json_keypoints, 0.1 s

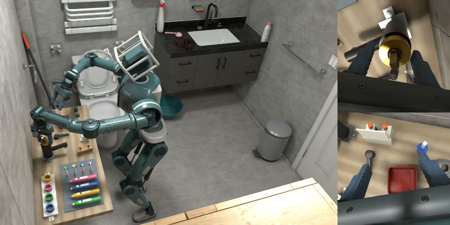R 515 -158 176, 55 27 -79, 44 -90 0, 78. L 601 90 126, -2 2 -100, 82 -57 -3, 60. Base. Camera 467 1479 1492, -30 -70 -65, -94 33 9
{"right": {"points": [448.1, -190.8, 270.5, 493.0, -114.2, 176.0, 536.2, -202.4, 176.0]}, "left": {"points": [604.1, 88.0, 245.6, 634.1, 67.4, 124.5, 568.2, 112.6, 126.9]}, "base": [0.0, 0.0, 0.000]}

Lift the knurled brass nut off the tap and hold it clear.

{"right": {"points": [448.2, -190.9, 270.4, 493.1, -114.3, 175.9, 536.2, -202.5, 175.9]}, "left": {"points": [604.6, 87.9, 245.6, 613.0, 73.9, 125.0, 589.3, 106.0, 126.3]}, "base": [-0.1, 0.0, 0.000]}
